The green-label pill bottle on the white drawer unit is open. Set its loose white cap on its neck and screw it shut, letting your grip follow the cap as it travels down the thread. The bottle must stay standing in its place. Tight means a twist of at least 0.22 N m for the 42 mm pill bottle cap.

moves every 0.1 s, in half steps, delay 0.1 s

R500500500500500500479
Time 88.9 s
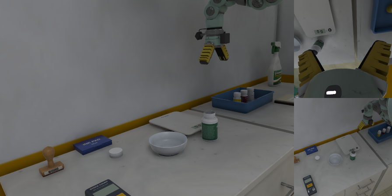C515 R562531483500600499577500564087e594476459

R490496492500496500500
R474490483502492501500e495492509
R449482468502484501500e486486523
R425474452500476500500e468482538
R409468443499470502500e446480547
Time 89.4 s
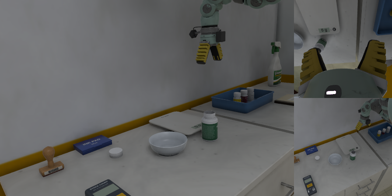C515 R555528478500600500571500570075e592475461

R408466440499468502500e429476548
R409466443500468500500e415472548
R410466441498466499500e400470541
R408466440497464501500e392468527
R409466438499462502500e388460513
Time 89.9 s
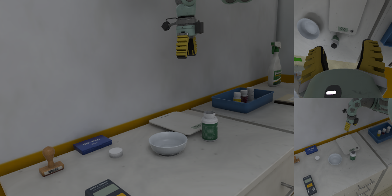C515 R531519464501600500547500588067e572468473

R408466440499462502500e388466494
R410468441500460500500e392472475
R411468439498458499500e399472462
R409468438499456502500e404470451
R411468439499454502500e413478439
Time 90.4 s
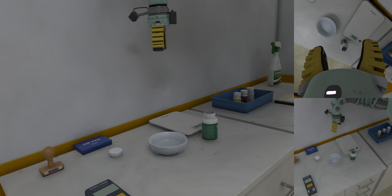C515 R507511449500600500513500599067e544460470

R411470439500450500500e417480426
R414472442502448501500
R419474446502446501500
R426478450501444503500
R430482456501442503500
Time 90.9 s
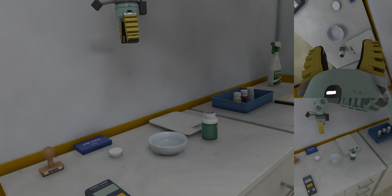C515 R484503433500600499467501594067e522454451

R435484460502442501500
R442486464502440501500
R451490471503438503500
R464494482503450503500
R479496493503474503500
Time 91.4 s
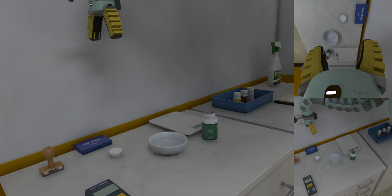C515 R469500423501600499423501564067e509445429

hold
hold
R499502502500500500500
hold
hold
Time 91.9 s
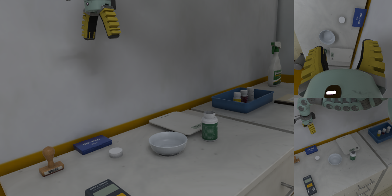C515 R467500423500600500419500558067e507443427

hold
R500506500
R500514500e500512500
R502524501e500524500
R502532501e500532500
R500538500e501536498
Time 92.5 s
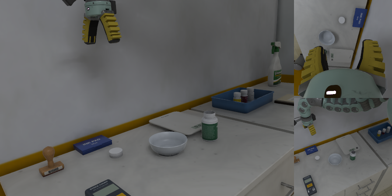C515 R467504423500600500419500558067e507446427

R500544500e500542500
R500546500e500542500
R499544502e500540500
R500540500e500540500
R499538497e500540500
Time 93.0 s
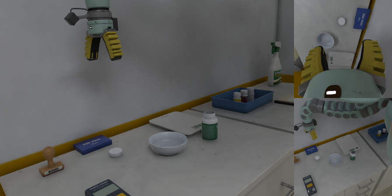C515 R467516423500600500419500558067e507456426

R498536499e500538500
R500540500e500540500
R500542500e500540500
R500538500e500538500
R500534500e500538500
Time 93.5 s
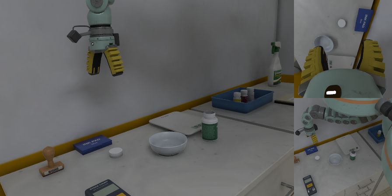C515 R467526423500600500419500558067e507467426

R500540500e500540500
R500542500e500540500
R500540500e500540500
R500538500e500540500
R500540500e500540500
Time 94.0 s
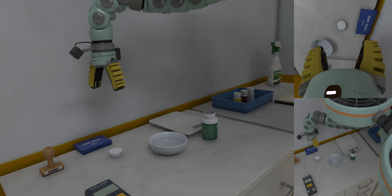C515 R467536423500600500419500558067e507477426

R500540500e500540500
R500538500e500540500
R500542500e500542500
R500542500e500542500
R500540500e500540500
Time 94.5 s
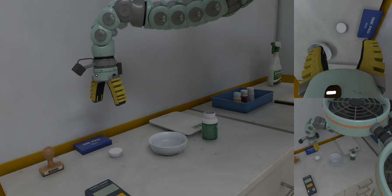C515 R467547423500600500419500558067e507488426

R500538500e500540500
R500540500e500540500
R500542500e500542500
R500542500e500542500
R500540500e500542500
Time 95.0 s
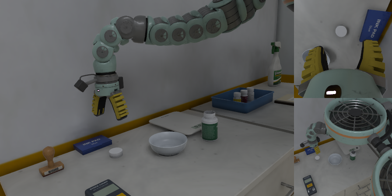C515 R467558423500600500419500558067e507499426

R500544500e500544500
R500544500e500544500
R500544500e500542500
R498540499e500540500
R500540500e500540500
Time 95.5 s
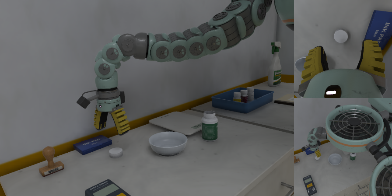C515 R467570423500600500419500558067e507510426

R500536500e500540500
R500532500e501540503
R500524500e499532502
R500516500e500518500
hold
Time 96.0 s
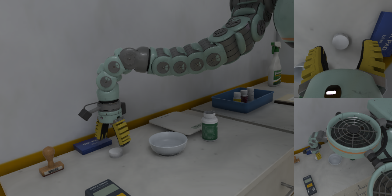C515 R467578423500600500419500558067e507520427

hold
hold
hold
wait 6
R504514499500500500489
R508528496
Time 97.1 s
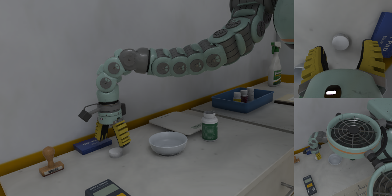C515 R467578423500600500419500558067e507521427

R509536497
R505532497
R503524499
R501516498
R500510500
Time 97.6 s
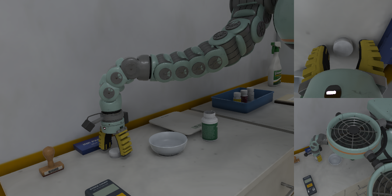C515 R469585422500600500419500558057e508525426

hold
hold
R498498499500500500460
R500500500500500500460
R500500500500500500460
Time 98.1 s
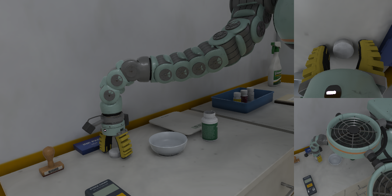C515 R469587422500600500419500558057e508525426

hold
R498500499500500500460
R500500500500500500460
R500500500500500500490
R500502500500500500490
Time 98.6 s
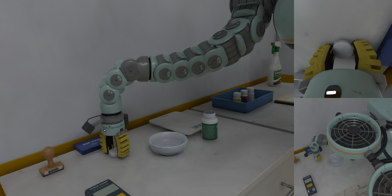C515 R469586422500600500419500558038e508525426

R500500500500500500490
R502490501500500500490
R502476501500500500490
R504456501500500500490e506486506
R508448501e506474500
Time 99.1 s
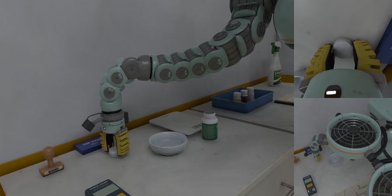C515 R469584422500600501419500558037e509525427

R506462500e503476497
Re501486496
hold
hold
hold
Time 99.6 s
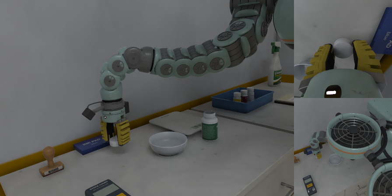C515 R470577422500600501419500558037e510521427

hold
R498498499
R500490500e500490500
R500480500e500480500
R500470500e500470500
R498462499e500462500
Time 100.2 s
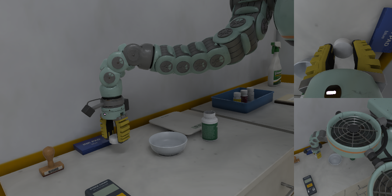C515 R470574422500600501419500558037e510519427

R500452500e499456502
R500446500e499450502
R500446500e499450502
R500452500e500452500
R502454501e500454500
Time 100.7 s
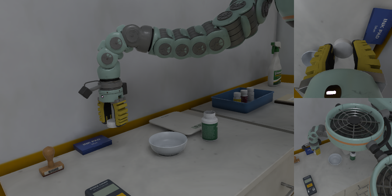C515 R469560422500600501419499558037e510507427

R502456501e500454500
R500456500e500454500
R500456500e500454500
R500454500e500454500
R500454500e500454500
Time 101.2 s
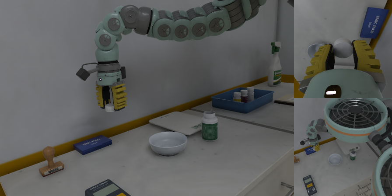C515 R470548422500600501419500558036e510495427

R500456500e500454500
R500454500e500454500
R500454500e500454500
R500454500e500454500
R500456500e500454500
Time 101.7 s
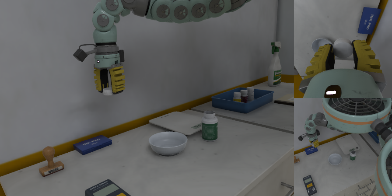C515 R470536422500600501419500558036e510483427

R500454500e500454500
R500454500e500454500
R500454500e500454500
R501460498e501456498
R500470500e501460498
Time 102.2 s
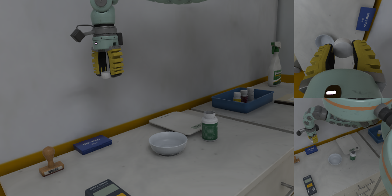C515 R470524422500600501419500558036e510470427

R500480500e501474498
hold
R500496500
hold
hold
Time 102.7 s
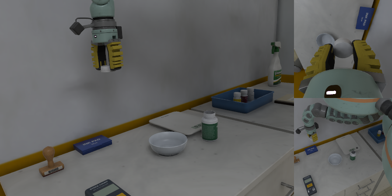C515 R470520422500600501419500558036e510465427

hold
R512516502500480500500e511510504
R523534506500458500500e524526516
R539548511500442500500e531544533
R546554513500432500500e541552549
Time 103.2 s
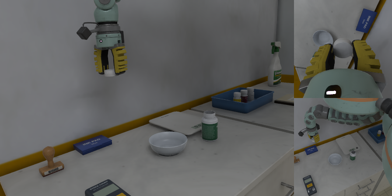C515 R473525423500600501409499541036e512467428

R556558514500428500500e543556561
R562554516500424500500e547554568
R573552520500420500500
R579548522500418500500
R587548523501416498500
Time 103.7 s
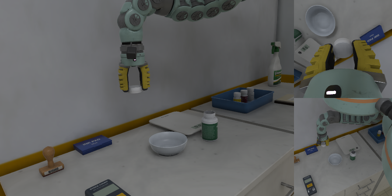C515 R490539427499600500404499473036e524481444

R593544525501416498500
R599538526500418500500
R600532529500418500500e577518555
R602528528501420498500e582518546
R602524528500422500500e588518540
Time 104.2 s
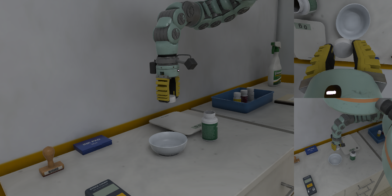C515 R516549434500600501450500414036e542488460

R602522530500424500500e594514535
R602516530502424501500e600508529
R602512530502426501500e601498525
R592510526501436498500e596494517
R573506522501450498500e580492507
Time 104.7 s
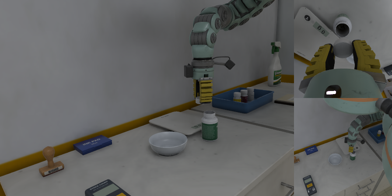C515 R544553440499600500516500401036e568491468

R542502512501470498500e548494501
Re517498499
R499500502500498500500
hold
hold
R496514494497500509500e511508499
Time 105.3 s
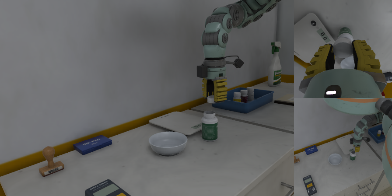C515 R551554442500600500534500406036e579489469

R491534489492500523500e527520501
R493538489491500528500
R490526492489500532500
R492518497491500522500e516504516
R496514499494500511500e495502515
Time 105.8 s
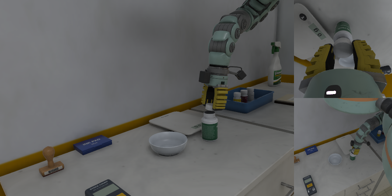C515 R549560440482598494534501406036e585493470

R493508496e487504506
R493504496500500500500e485504501
R491502497503500491500e467502498
R492504499509500478500e451504490
R491504497512500470500
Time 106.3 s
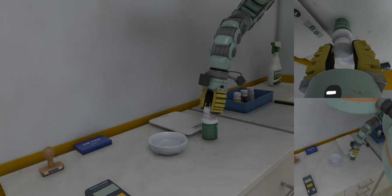C515 R547562440479598493534500406036e582494472

R493504496510500470500
R497504497508500477500
R499504497
R501506498
hold
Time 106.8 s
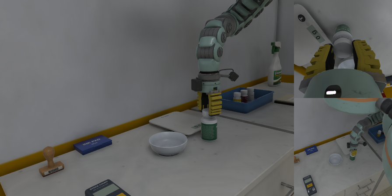C515 R546564440500600500534500406036e571496468

hold
hold
hold
hold
hold
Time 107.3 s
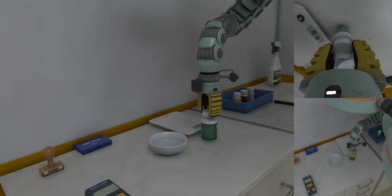C515 R546564439500600500534500406036e571496468

R502502501
R502508501
R502510501500504500500
R504512499500510500500
R504512499500528500500
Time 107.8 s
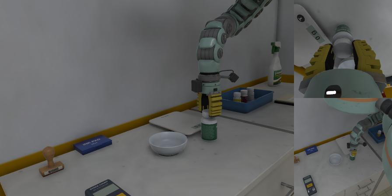C515 R546564440499600500533500406037e571497468

R504512499501548498500
R504512501499576497500
R504512501498598499500
R504512501498608499500
R503512503498608499500
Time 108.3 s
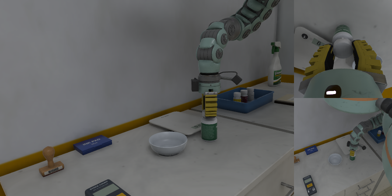C515 R546565440499600500482500402037e577501463

R503512503498608499500
R503512503498610499500e530520441
R506512502498610499500
R506512502499610497500
R506512502499610497500
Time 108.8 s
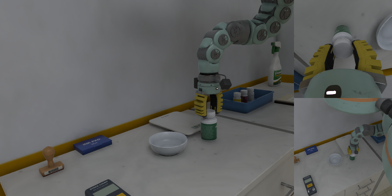C515 R546565440499600500408499460037e585505450

R506512500498610499500
R506512500500610500500
R506512500499610497500
R506512500498608499500
R506512500498608499500e485488436
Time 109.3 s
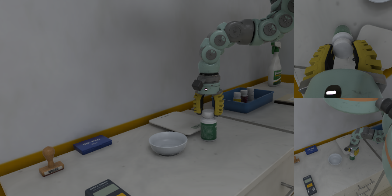C515 R546565440500600500416499555037e586505435

R506512500498610499500
R506512500498610499500
R506512500500608500500
R507512498500608500500e476482465
R505512497498610499500e486494485
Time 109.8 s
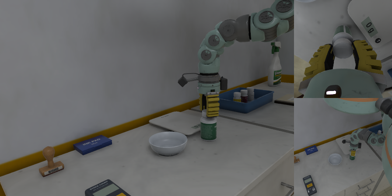C515 R546565440499600500498500600037e580500420

R507512498498610499500e496500494
R506512496498608499500e500504500
R506512496498608499500e503504499
R506510496498610499500e503506503
R506510496497610501500e502504501
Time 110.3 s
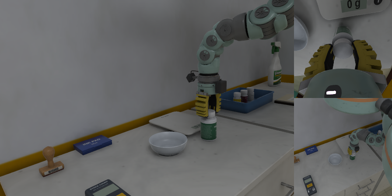C515 R546565440500600501582500557037e578498418

R506512496497610501500e501504498
R504512495497606501500e500506500
R504510495498590499500e500504500
R504510495498572499515e502504501
R503506497497542501500e502502501
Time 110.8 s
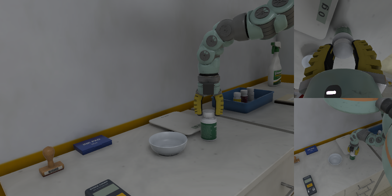C515 R546565440500600501595500468037e577499418

R501502496
R499502496500500500500
R499500497500492500500
R498498499500480500500
R500496500500468500500
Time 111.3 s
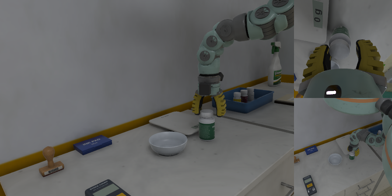C515 R546565439500600500589500454053e578499418

R500484500500462500500
R503472499500458500471
R500478500500440500500
R500492500500422500500
R500500500500412500500
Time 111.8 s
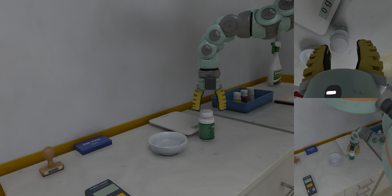C515 R546561440500600500600500491053e582499422

R500500500500412500500e517520550
R500500500500424500500
R500500500502440501500
R498500499500468500500
R498500499500490500500
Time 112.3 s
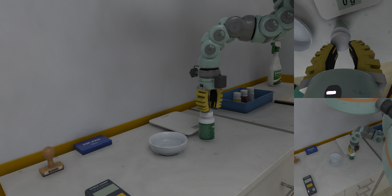C515 R546561440500600500581500558026e586503433

hold
R500500500500500500500
hold
R499502502
R492506506
R485510512
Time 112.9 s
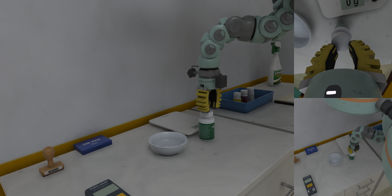C515 R546561440500600500578500562026e586504434

R490512511500506500500
R503514505500514500500
R508514501500530500497
R508514501501548498500
R508514501499564496500
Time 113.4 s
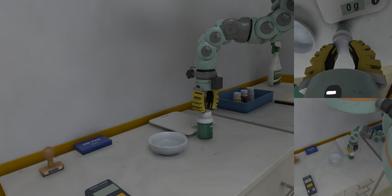C515 R544562441498600500585501553026e583504433

R509514499499572497500
R511514499501566498500
R511516499501556496500
R513522500499550496500
R515528499499550497500
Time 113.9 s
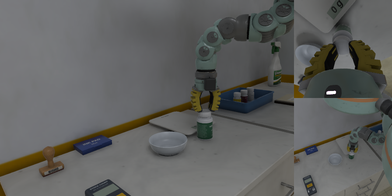C515 R543562442498600501600502500026e580501424

R520536498499550496504
R522542497497550495504
R507502498500494500500
R508500496501474498490
R499506497
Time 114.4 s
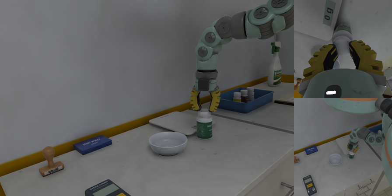C515 R544562442497600501595504470025e579499420

R499506497499500497500
hold
R503504497498500499496
R503502497500500500508
R503502497500500500510
